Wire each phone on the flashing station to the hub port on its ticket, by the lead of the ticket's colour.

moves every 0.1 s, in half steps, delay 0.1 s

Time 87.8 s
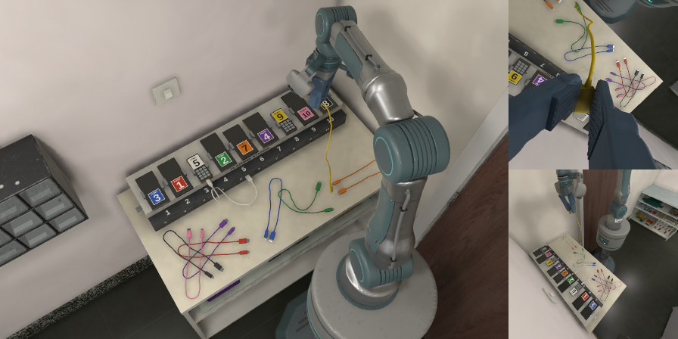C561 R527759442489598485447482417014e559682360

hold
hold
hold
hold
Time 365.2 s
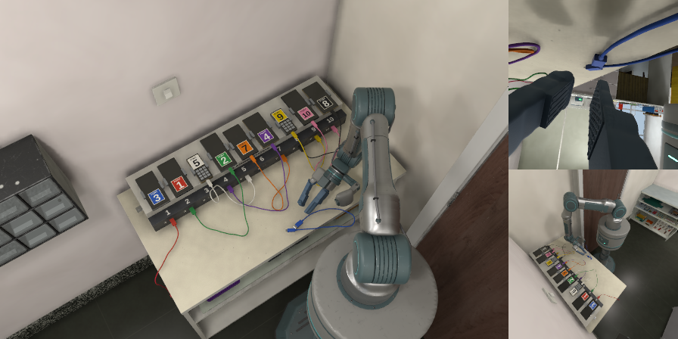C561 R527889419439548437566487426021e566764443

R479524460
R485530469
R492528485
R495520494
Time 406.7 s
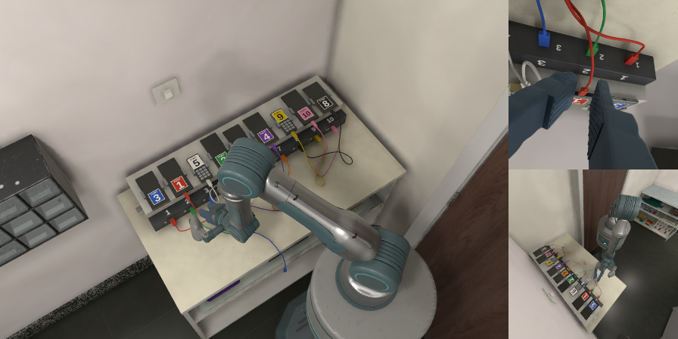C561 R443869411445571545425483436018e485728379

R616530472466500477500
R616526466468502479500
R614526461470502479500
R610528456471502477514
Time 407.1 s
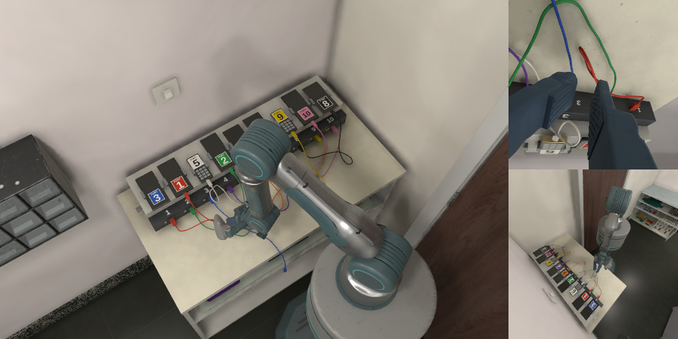C561 R466876405457586526423480440018e493724388

R603532453474500475500
R597534452476500476500
R587540446477500478500
R580540446478500480500
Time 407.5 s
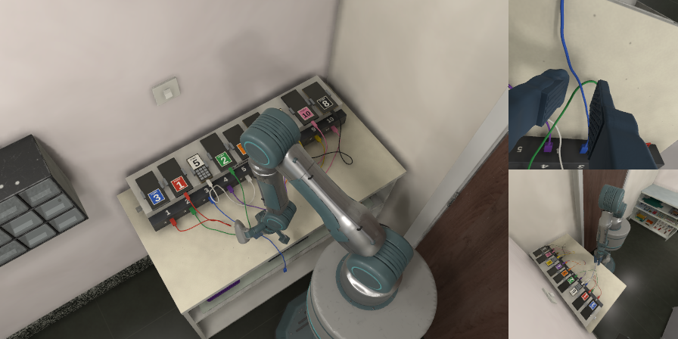C561 R487882395472595509419482444032e498726396

R572540447480500481500
R563536452484498483500
R547528462489498487500
R532518474493498492500
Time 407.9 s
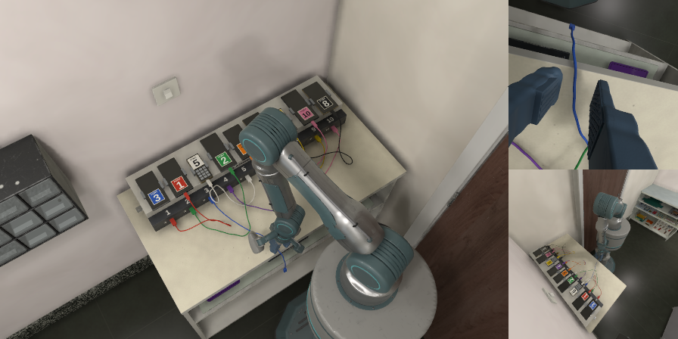C561 R501891385484599496417485446032e496734401

R517508486496500495500
hold
hold
hold
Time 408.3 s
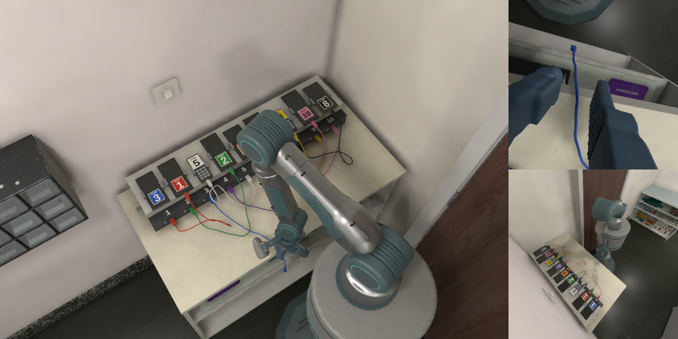C561 R506893381488599492417486446032e495737403

R503512499501500498500
R505528498502500497500
R506544497504500493500
R508552498506500494500
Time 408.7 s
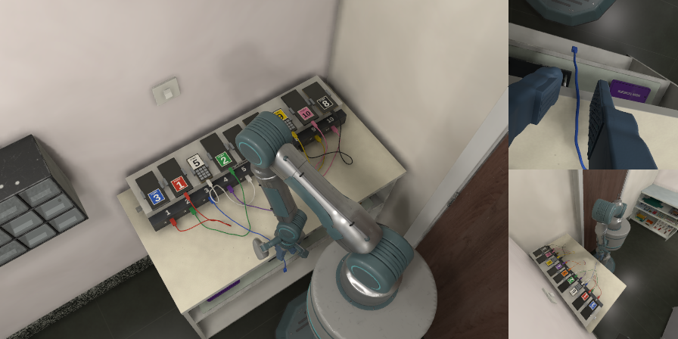C561 R506896381490599493417488446032e493740403

R510556499506500494500
R511552502503500495500
R508542502503500495500
R505530503504500498468
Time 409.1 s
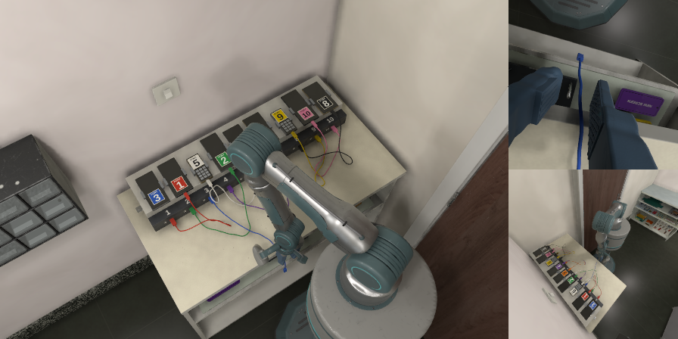C561 R507908381494600496416493446032e487753403

R507516504
R509504505
R509498505
hold
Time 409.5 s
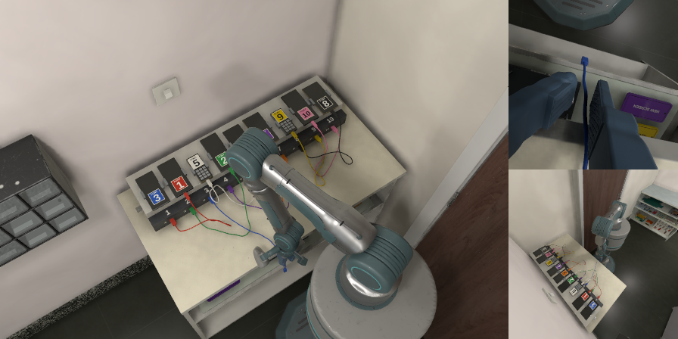C561 R509912382496600497416495446006e486758404

R504498500
R503496499
R501490498
R498482496500502500500
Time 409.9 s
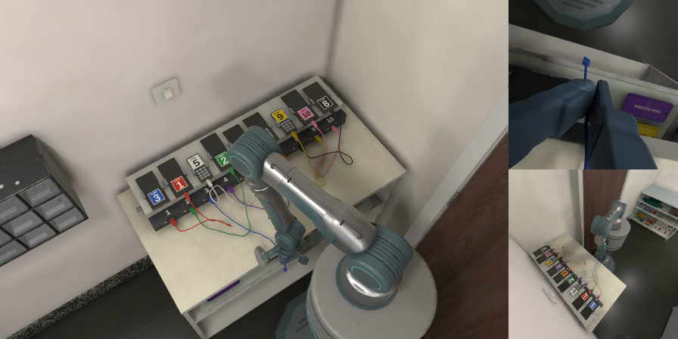C561 R509912383496600497416495446001e487758405

R494470494
R492460493501504498500
R489450491501506498500
R484442488501510498500
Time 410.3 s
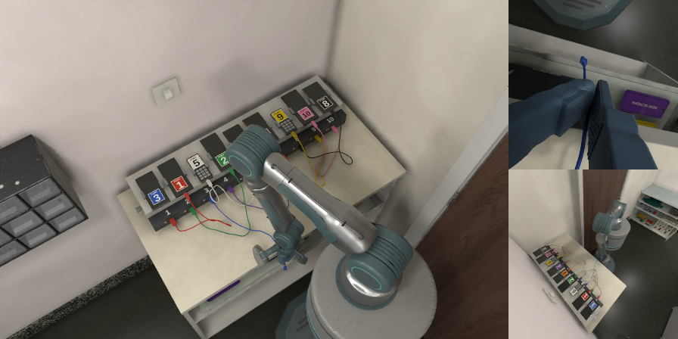C561 R508907382496600498415496447001e486752402

R474434485501520498500
R465428485501530498500
R459426484499536497500
R455424483499538497500
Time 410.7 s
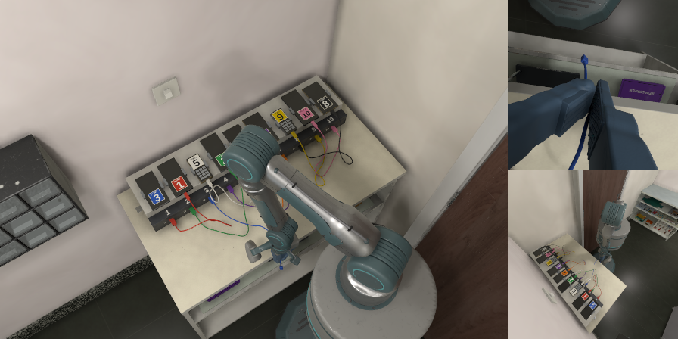C561 R502894379497600499409497459001e487736391

R455424484501538498500
R455422483501538498500
R455424483500540500500
R454424484500540500500
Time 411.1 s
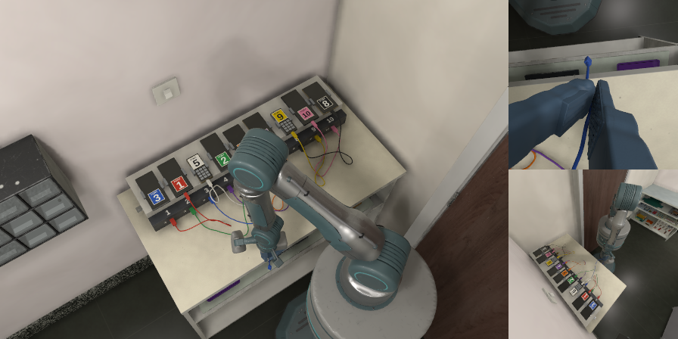C561 R492878376499600500401499486001e492718377

R453432485500538498500
R450442487498538498500
R445462488498538500500
R440478489498540500500
